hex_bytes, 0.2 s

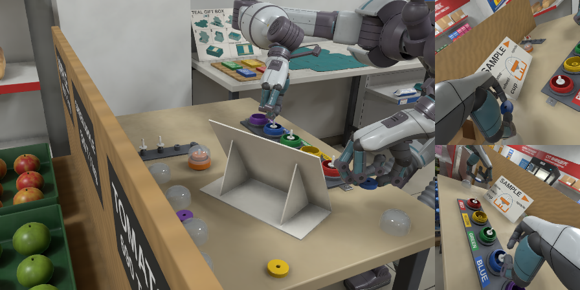R 160 417 1074, -5 99 -10, -42 -11 -90, 7, tips 24 39 133, 27 77 136, 9 55 88. L 295 404 677, -4 100 0, 100 4 5, 15, tips 24 -33 133, 26 -82 135, 9 -55 79. Base. Camera 477, 1 43 90, 100 -1 0

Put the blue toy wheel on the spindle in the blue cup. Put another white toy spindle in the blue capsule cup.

7368F2725800800800F378008008008008008008007FB81CA2474779D7FB7F9827FFA800800800800800800800800800800800800
